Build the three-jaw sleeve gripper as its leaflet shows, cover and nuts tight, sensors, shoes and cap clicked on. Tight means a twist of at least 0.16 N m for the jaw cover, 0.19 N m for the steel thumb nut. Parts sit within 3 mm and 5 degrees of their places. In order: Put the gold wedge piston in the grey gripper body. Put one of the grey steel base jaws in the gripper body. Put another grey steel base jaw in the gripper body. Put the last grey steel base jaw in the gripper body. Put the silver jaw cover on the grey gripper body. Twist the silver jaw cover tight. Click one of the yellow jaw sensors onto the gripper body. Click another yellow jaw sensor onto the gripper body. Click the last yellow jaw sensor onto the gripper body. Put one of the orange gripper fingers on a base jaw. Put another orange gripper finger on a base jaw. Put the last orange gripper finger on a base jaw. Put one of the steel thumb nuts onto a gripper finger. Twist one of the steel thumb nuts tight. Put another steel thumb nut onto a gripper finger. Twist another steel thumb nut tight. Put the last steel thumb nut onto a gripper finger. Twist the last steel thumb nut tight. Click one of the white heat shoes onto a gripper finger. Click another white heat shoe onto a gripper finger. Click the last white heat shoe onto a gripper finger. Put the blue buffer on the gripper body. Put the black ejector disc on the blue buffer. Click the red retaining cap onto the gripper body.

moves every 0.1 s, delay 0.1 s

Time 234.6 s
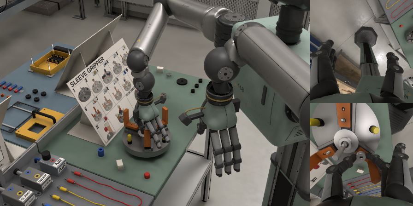C536 R489755550503600497571496430021t500479645i523587641m500518646r477588640e509650614 L532671437500600500467500594126t500576645i523426647m500426647r477426647e565596369

R501499499500455500500m500501500
R502499500500454500500t500497500m500503500
R502499500500455500500t500494500i500504497m500507500r500503498e493497494
R501499500500455500500t500501500i500511491m500498500r500511491
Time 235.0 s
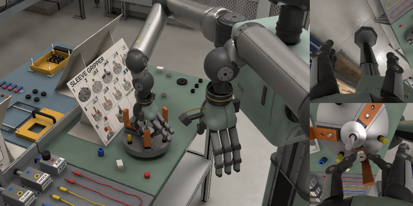C536 R489755550504600499598496483024t500478645i523591638m500520647r477591638e507650613 L532671437500600500467500594126t500576645i523426647m500426647r477426647e565596369

R500499500500454500500t500501500m500497500
R501499499500458500500t500506499i500507494m500490498r500505495
R501499499500473500500t500501500i500504496m500499500r500504497
R501499500500493500500t500501500m500499500
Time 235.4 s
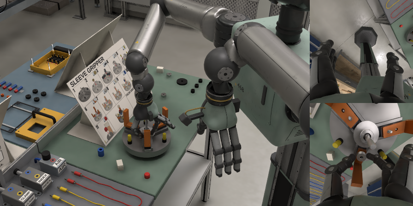C536 R489755551504600501591496541025t500477645i523600632m500520647r477600631e505650611 L532671437500600500467500594126t500576645i523426647m500426647r477426647e564596369

R501499500500517500500t500503499i500502498m500493498r500501500
R502499500500536500500t500508497i500499501m500485494r500494505
R502499500500544501500t500511496i500496503m500481492
R501499499501546501500t500511496i500494504m500483493r500492507e500498501
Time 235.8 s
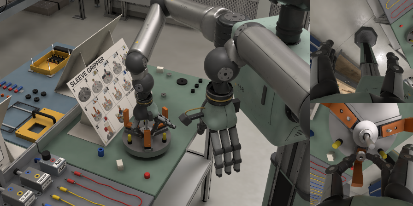C536 R489755551504600500595496531020t500479644i523598633m500517646r477601631e506650612 L532671437500600500467500594126t500576645i523426647m500426647r477426647e564596369

R501499499501545500500t500512496i500494505r500495504
R501499499500546500500i500493504r500496503
R501499499500546500500i500493504
R501498499500543500500i500493504
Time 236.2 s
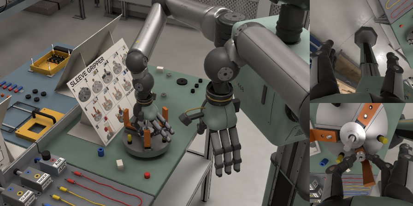C536 R489755550504600499593496463018t500480644i523591638m500516646r477592638e507650613 L532671437500600500467500594126t500576645i523426647m500426647r477426647e564596369

R501498500500527500500i500493504r500498501
Ri500493504
hold
Ri500496502m500483493r500497501
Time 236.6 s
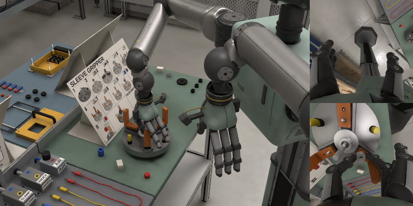C536 R489755551504600497570495429018t500480644i523582643m500516646r477588640e509651614 L532671437500600500467500594126t500576645i523426647m500426647r477426647e564596369

Rt500508497i500498501m500487495
R501499499500501501500t500503499i500501500m500495498r500500501
R501499499500498501500t500499500i500502499m500501500r500502499
R501499499500481500500r500502499
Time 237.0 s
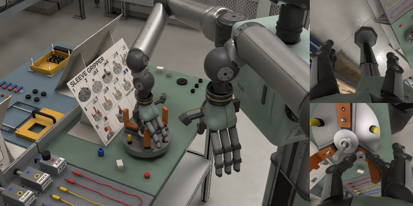C536 R489755550503600497570496429020t500479644i523580644m500517646r477587641e509651614 L532671437500600500467500594126t500576645i523426647m500426647r477426647e564596369

R501499499500464500500t500499500
R502499500500456500500t500499500m500501500e493496495
R502499500500454500500t500497500m500502500
R501498500500455500500t500494500i500507496m500507500r500505497
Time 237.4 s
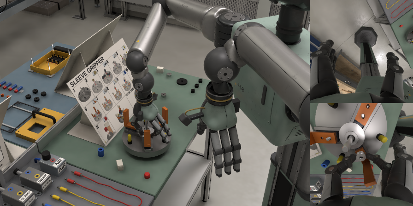C536 R489755550504600499597496475023t500478644i523581644m500519646r477588640e507650613 L532671437500600500467500594126t500576645i523426647m500426647r477426647e564596369

R502499500500455500500t500500501i500521485m500500501r500515489
R501499499500454500500t500503501i500520486m500497501
R501499499500457500500
R501499500500473500500t500505500m500497500
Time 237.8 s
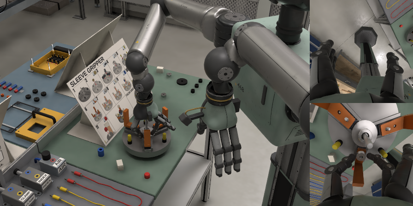C536 R489755550504600501591496541025t500477645i523599632m500520647r477600631e506650612 L532671437500600500467500594126t500576645i523426647m500426647r477426647e564596369

R501499500500492500500t500504499i500501499m500494498
R501499500500517500500t500502500i500501499m500499499
R501500500500537500500t500502500m500499499
R501499499500545500500e501499501
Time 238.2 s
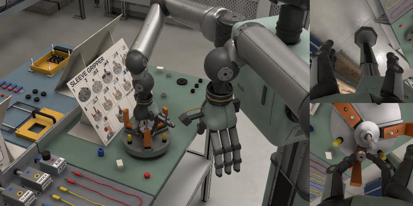C536 R489755551504600501592496539022t500479645i523602629m500519647r477601630e506650612 L532671437500600500467500594126t500576645i523426647m500426647r477426647e564596369

R502499499501546500500t500503500m500498500
R502499499501546500500t500504499i500500501m500495499
R502499500500546501500t500507498i500496504m500490497r500499501
R502499500500545501500t500508497i500494505m500488496r500495504
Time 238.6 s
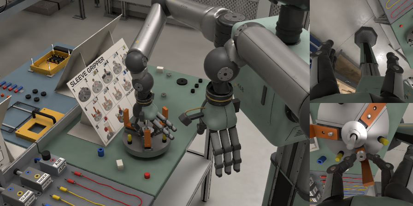C536 R489755550504600499596495471021t500480645i523603629m500518647r477601630e507650612 L532671437500600500467500594126t500576645i523426647m500426647r477426647e565596369

R502499500500543500500t500505498i500496504m500493497
R501499500500528500500t500502499i500502498m500498499r500499500
R501499500500507500500t500499500i500505495m500501500r500504497
R501499499500482500500m500501500r500503498e495497497
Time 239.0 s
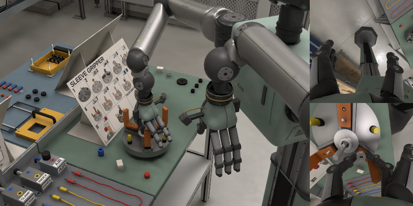C536 R489755550503600497570496429021t500480645i523599632m500518646r477597633e509651614 L532671437500600500467500594126t500576645i523426647m500426647r477426647e565596369

R501499499500463500500t500499500m500502500r500501500
R501499499500456500500t500499500r500501499
R502499500500454500500t500496500i500501500m500504500
R502499500500455500500t500493500m500506500
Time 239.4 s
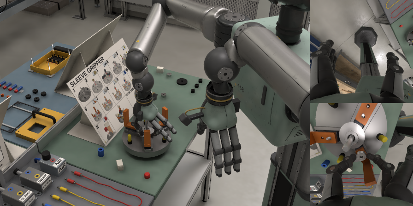C536 R489755550504600499597496475024t500478645i523603628m500520647r477600631e507650613 L532671437500600500467500594126t500576645i523426647m500426647r477426647e565596369

R501499499500455500500t500503500m500498500r500502498e493496496
R501499499500455500500t500504499i500498501m500496499r500501499
R501499499500458500500t500509498i500497502m500489497r500498502
R501499500500473500500t500502500i500499500m500499500r500501499
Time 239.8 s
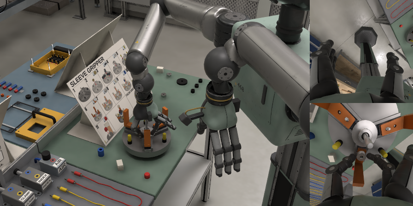C536 R489755550504600501591496541024t500478645i523602630m500520646r477602630e505649611 L532671437500600500467500594126t500576645i523426647m500426647r477426647e564596369

R501499500500493500500t500501500i500501499m500500501
R501499500500517500500t500505498i500500501m500493498r500499501
R501499500500536500500t500510496i500498502m500485494r500497503
R501499500500544501500t500512495i500494505m500482492r500494505
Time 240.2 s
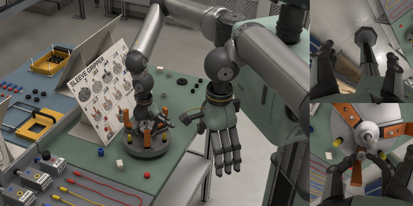C536 R489755551504600501592496539020t500480645i523602629m500518646r477600632e505650611 L532671437500600500467500594126t500576645i523426647m500426647r477426647e564596369

R502499499500546501500i500494505m500483493r500492506
R502499499500546500500t500512496i500494505r500493505
R501499499500546500500i500494505r500495504e501498501
R501499499501546500500i500493505r500494504
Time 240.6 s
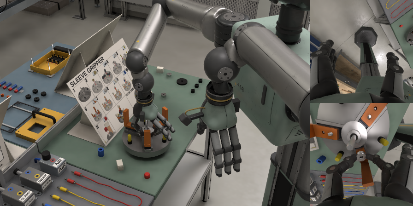C536 R489755551504600498596496472018t500481644i523595635m500517645r477592638e507651613 L532671437500600500467500594126t500576645i523426647m500426647r477426647e564596369

R502498499501543500500t500509497i500496503m500487496r500496503
R502499499500527500500t500503499i500501499m500496499r500499500
R501499500500508500500t500499500i500504497m500501500r500503498
R501499500500483500500i500504497r500504497
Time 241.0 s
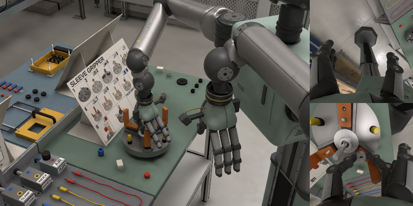C536 R489755550504600497570496429020t500480644i523592638m500518646r477588641e508650614 L532671437500600500467500594126t500576645i523426647m500426647r477426647e564596369

R502499499500463500500t500499500r500502499
R502499499500455500500t500499500m500500499r500502498
R501499499500454500500t500497500m500503500r500502498e493497496
R501499499500455500500t500494500i500503498m500506500r500506496
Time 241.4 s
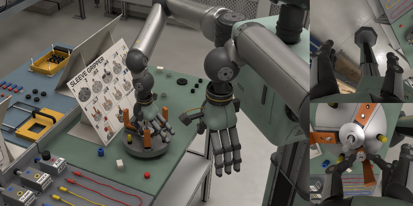C536 R489755551504600499597496475023t500478645i523595636m500519645r477589640e507651613 L532671437500600500467500594126t500576645i523426647m500426647r477426647e564596369

R501499499499455500500t500499500i500508493m500501501r500513490
R502499500500454500500t500499500m500497501
R501499500500457500500t500499501m500497501
R501499500500473500500t500499500m500499500
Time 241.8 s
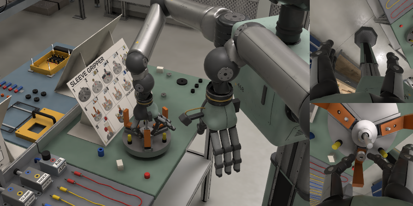C536 R490755550504600501591496542027t500476645i523599633m500521647r477600631e506650612 L532671437500600500467500594126t500576645i523426647m500426647r477426647e564596369

R501499500500494500500t500506499i500503497m500493498r500500499
R501499500500517500500t500502500i500504496m500498500r500501499
R501499500500536500500t500504500m500501500e500499499
R501499499500545501500t500501500i500504496m500497499
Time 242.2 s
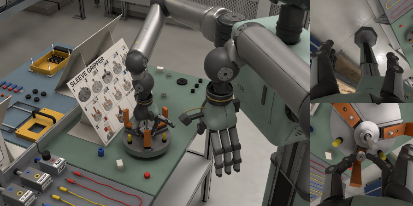C536 R489755551504600501592496539023t500478645i523598633m500518646r477602630e506650612 L532671437500600500467500594126t500576645i523426647m500426647r477426647e564596369

R501499499500546501500t500506498i500502498m500489496r500496504
R501499499500545500500t500510496i500499501m500481493r500494505
R501499499500545500500t500511496i500496503m500482493r500494505
R501499499500545500500t500511496i500495504r500494505
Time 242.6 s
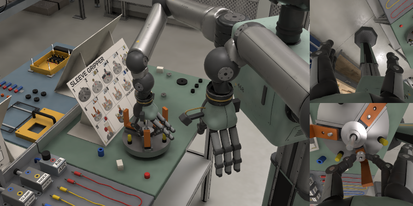C536 R489755550504600498596496472019t500479644i523596635m500516645r477598633e507650613 L532671437500600500467500594126t500576645i523426647m500426647r477426647e565596369

R501499499501543500500t500508497i500497503m500487495e500499501
R501499500501527500500t500503499i500501499m500496499r500500499
R500499500500508500500t500499500i500503498m500501500r500503498
R501499500500483500500r500504497
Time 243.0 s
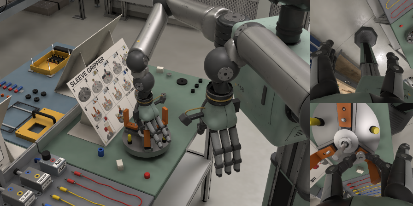C536 R489755550504600497570496429020t500479644i523592638m500517646r477595636e508650614 L532671437500600500467500594126t500576645i523426647m500426647r477426647e565596369

R501499500500464500500t500499500r500503498
R501499499500455500500t500498500m500500499r500503497
R501499499500454500500t500496500m500502499r500501499e494498497
R501499500500454500500t500494500i500504497m500506500r500504497
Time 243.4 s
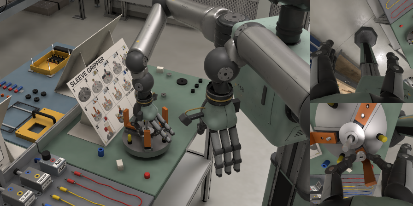C536 R489755550504600499596496474024t500478644i523595636m500519646r477596635e507651613 L532671437500600500467500594126t500576645i523426647m500426647r477426647e565596369

R501499500500454500500t500500501i500508493m500503501r500507494
R502499500500454500500t500503501m500502501
R502499500500457500500m500501501e495496497
R502499500500473500500t500505500
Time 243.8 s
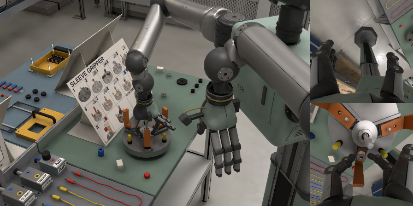C536 R489755551504600501591496541029t500476645i523599632m500523646r477600631e506650612 L532671437500600500467500594126t500576645i523426647m500426647r477426647e564596369

R501499499500493500500t500502499m500496499
R501500499500517500500t500506498i500501499m500489497r500499500
R501499499500536500500t500510496i500498502m500483494r500497503
R501499500500545500500t500511496i500495504m500483494r500494505
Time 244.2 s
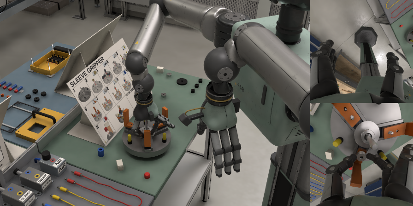C536 R489755550504600501592496539021t500480644i523599632m500518645r477599632e505649611 L532671437500600500467500594126t500576645i523426647m500426647r477426647e564596369

R502499500500547501500i500493505r500494505
R502499500500545501500t500511496i500493505m500484494r500494505
R501499500500545500500i500493504r500495504
R501499499500546500500i500493504
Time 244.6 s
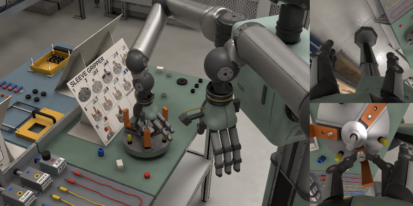C536 R489755550504600498596496471018t500481644i523592638m500517645r477592638e507650613 L532671437500600500467500594126t500576645i523426647m500426647r477426647e564596369

R501499499500543500500i500493504r500498501e501497502
R501498499500526500500i500493504r500499501
Ri500493503r500498501
R502499499500501500500r500497502
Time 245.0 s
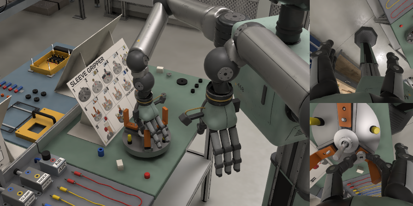C536 R489755550503600497570495429018t500481644i523583643m500517645r477589640e508650614 L532671437500600500467500594126t500576645i523426647m500426647r477426647e564596369

Ri500496502
Rt500508497i500499501m500488496
R501499500500501500500t500503499i500501500m500496499r500501500
R501499499500498500500t500499500m500501500
R502499499500482500500i500501499r500501499
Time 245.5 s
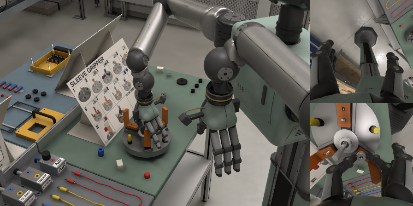C536 R489755550504600497570495429019t500481644i523579645m500518645r477587641e509650614 L532671437500600500467500594126t500576645i523426647m500426647r477426647e564596369

R502499499500464500500t500499500r500502499
R501499500500455500500t500499500m500501500r500504497
R501499500500454500500t500498500m500503500
R501499500500454500500t500496500m500505500
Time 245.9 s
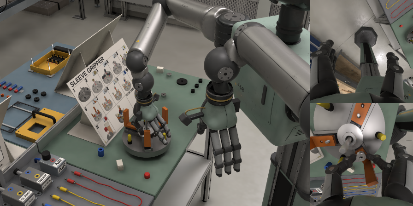C536 R489755550505600498594495466023t500478644i523580644m500519646r477586642e507650613 L532671437500600500467500594126t500576645i523426647m500426647r477426647e564596369

R501499499500454500500t500500501i500523485m500501501r500516487
R501499499500455500500t500503501m500498501e493498495
R501499500500457500500
R501498500500473501500t500504500i500506495m500496500
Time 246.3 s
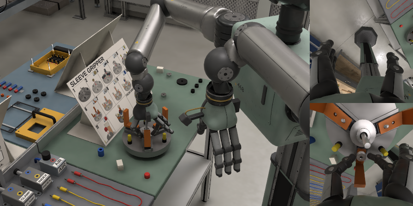C536 R489755550505600501594495534027t500477645i523597634m500522646r477594637e505650611 L532671437500600500467500594126t500576645i523426647m500426647r477426647e564596369

R502499500500493500500t500505498i500500499m500493498r500506495
R502499500500518500500t500510496i500496504m500486495r500502499
R501499500500537501500t500513495i500494505m500482493r500497502
R501499500500544501500i500494505r500493505
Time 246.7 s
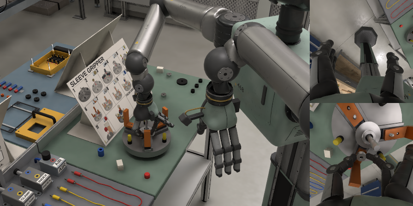C536 R489755551504600501589496545020t500480645i523601631m500518646r477600632e505650611 L532671437500600500467500594126t500576645i523426647m500426647r477426647e564596369

R501499499500546500500i500494505r500494505e501499501
R501499499500546500500i500493505r500493505
R501499499500546500500t500511496i500493505m500485494r500493504
R502499499500546500500i500493504r500495503
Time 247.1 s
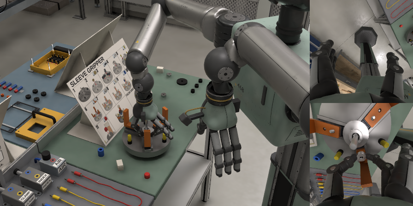C536 R489755551504600499598496480018t500481644i523594637m500517646r477593637e507650613 L532671437500600500467500594126t500576645i523426647m500426647r477426647e565596369

R502499499500543500500t500508497m500489496
R501499499501527500500t500503499i500501499m500496499r500502499
R501499499501508500500t500499500i500505497m500501500r500503498
R501499499500483500500e496497498
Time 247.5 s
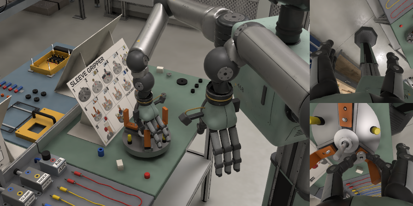C536 R489755551504600497571495430019t500481644i523587640m500518646r477588640e509651614 L532671437500600500467500594126t500576645i523426647m500426647r477426647e565596369

R501499499499464500500t500499500m500501500
R501499500500455500500r500501500
R502499500500454500500t500497500m500502500
R502499500500454500500t500493500i500503498m500506500r500503498
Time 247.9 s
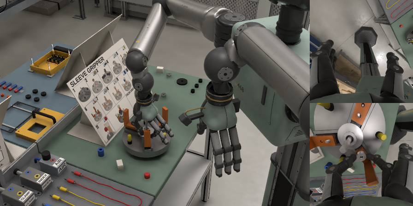C536 R489755550504600499594495466023t500479645i523592638m500520646r477591638e507650613 L532671437500600500467500594126t500576645i523426647m500426647r477426647e564596369

R501499499500454500500t500501500i500511491m500499500r500511491e494498497
R501499499500455500500i500510492m500497500
R501499500500458500500t500509498i500503497m500488497r500507494
R501499500500473500500t500501500i500503497m500499500r500504496
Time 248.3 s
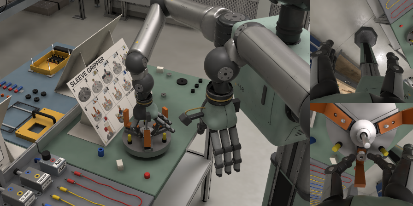C536 R489755550504600501594496534026t500477645i523600632m500521646r477599633e505650611 L532671437500600500467500594126t500576645i523426647m500426647r477426647e564596369

R501499500500492500500m500500501
R501499500500517500500t500504499i500501500m500493498r500499500
R502499500500537501500t500510497i500495504m500485495r500494505e501497501
R502499499500544501500t500512496i500494505m500482493
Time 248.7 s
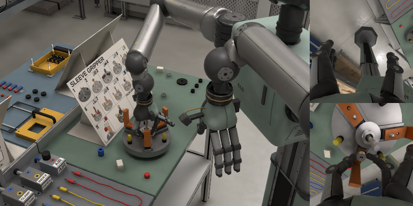C536 R489755551504600502586496552023t500479645i523602630m500519647r477602630e505650611 L532671437500600500467500594126t500576645i523426647m500426647r477426647e564596369

R501499499500546500500t500512496i500494505r500494505
R501499499500546500500t500513495i500494505m500483493r500494505
R501499499500546500500t500512496i500493505r500493505
R501499499500545500500t500511496i500493505m500484494r500493504
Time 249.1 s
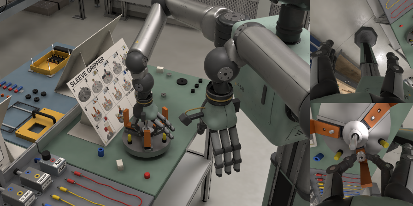C536 R489755551504600499598495479018t500480644i523595635m500517646r477594636e507650613 L532671437500600500467500594126t500576645i523426647m500426647r477426647e564596369

R501499499500543501500t500508498i500496503m500488496r500496503
R501499499501527501500t500503499i500502499m500496499r500502499
R501499499500507500500t500499500i500504497m500500499r500505497
R501499499500483500500m500501500
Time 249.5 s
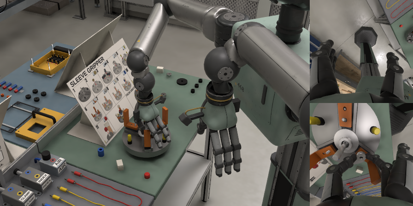C536 R489755550503600497571496429019t500480645i523590639m500517646r477590639e509651614 L532671437500600500467500594126t500576645i523426647m500426647r477426647e564596369

R501499500500464500500t500499500e494497496
R501499500500456500500m500501500
R501499499500454500500t500497500m500502500
R502499500500454500500t500494500i500503498m500506500r500503497
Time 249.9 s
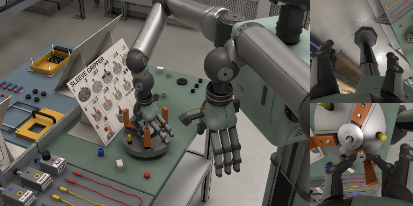C536 R489755550504600498591496458023t500479645i523593637m500519646r477593637e507650613 L532671437500600500467500594126t500576645i523426647m500426647r477426647e565596369

R501499500500454500500t500501500i500509493m500499500r500509492
R501499500500454500500m500496499
R501499500500458500500t500509498i500502498m500487497r500503498
R501499499500473500500t500501500i500502498m500499500r500503498e495497496
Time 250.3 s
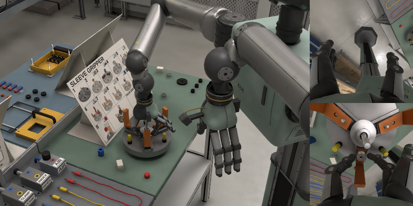C536 R489755551504600501594496534026t500477645i523600631m500520646r477600631e506650612 L532671437500600500467500594126t500576645i523426647m500426647r477426647e565596369

R501499499500493500500m500501500
R501499500500517500500t500504499i500500499m500494498r500499501
R502499500500537500500t500510497i500494505m500485495r500496504
R501499499500544500500t500512496m500482493r500493506
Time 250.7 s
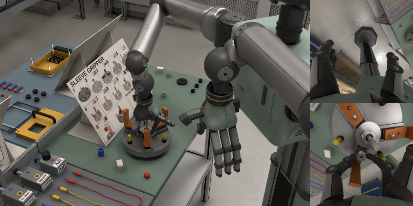C536 R489755551504600501589496546022t500479645i523601630m500518646r477602630e505650611 L532671437500600500467500594126t500576645i523426647m500426647r477426647e564596369

R501499499501546500500i500494505r500493506
R501499499501546501500t500512496i500494505m500483494r500492506
R501499499500546501500i500493505r500494505
R501499499500546500500i500493504r500495503e502498502
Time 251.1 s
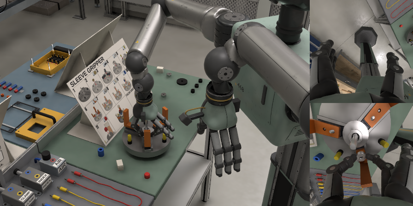C536 R489755551504600499598496480019t500481644i523594636m500517645r477594636e507651613 L532671437500600500467500594126t500576645i523426647m500426647r477426647e564596369

R501499499500543500500t500509497i500496502m500487495r500498501
R501499499500527500500t500503499i500503498m500495499r500501499
R501499500500507500500t500499500i500506497m500501500r500505497
R501499500500483500500r500505497
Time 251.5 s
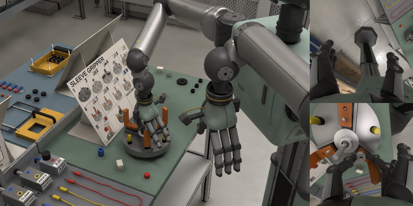C536 R489755550504600497571495429019t500480644i523589639m500517646r477586642e508650614 L532671437500600500467500594126t500576645i523426647m500426647r477426647e564596369

R501499499500464500500t500499500r500505497
R502499499500455500500t500499500m500500499r500504497
R502499500500454500500t500497500m500502500
R502499500500454500500t500494500i500503498m500506500r500505496e494497497
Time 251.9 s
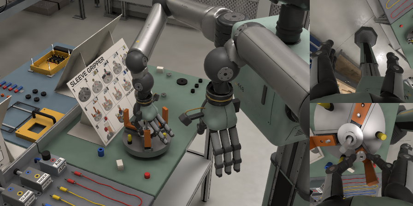C536 R489755550504600498594495466023t500478645i523594637m500519646r477591639e507650613 L532671437500600500467500594126t500576645i523426647m500426647r477426647e564596369

R501499500500454500500t500501500i500509492m500501501r500512490
R501499499500454500500t500502500i500508493m500498500
R501500499500457500500t500508498i500504497m500489497r500508493
R501499500500473500500t500501500i500505496m500499500r500507494
